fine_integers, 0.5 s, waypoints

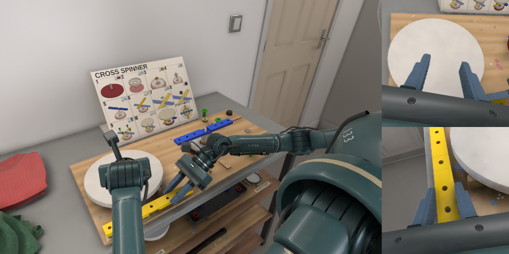R 413 283 38, 1 82 -57, 100 -1 0, 30. L 488 380 141, 77 -25 -59, -31 -95 0, 47. Base. Camera 3 531 588, 67 -51 -54, -59 -81 3
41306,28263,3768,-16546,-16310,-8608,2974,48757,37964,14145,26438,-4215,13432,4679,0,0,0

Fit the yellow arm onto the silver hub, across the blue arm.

40899,27759,13314,-16906,-15991,-8908,38,48763,37943,14157,26440,-4217,13432,4679,9,13,2
